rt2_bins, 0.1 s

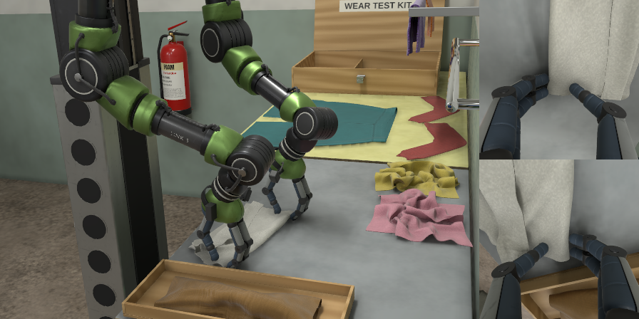R 233 -200 817, -2 0 -100, 96 -26 -2, 31, tips 0 -25 145, 12 23 146, -12 23 146. L 300 48 817, -3 1 -100, -98 22 3, 30, tips 0 24 145, 12 -23 146, -12 -23 146. Base. Camera 628 -1185 1405, -32 89 -34, 95 32 -5

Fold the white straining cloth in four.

0 128 128 128 128 128 128 196 128 130 128 128 126 128 128 126 128 128 128 128 128 128 128 197 128 127 128 128 130 128 128 129 128 128 128 128
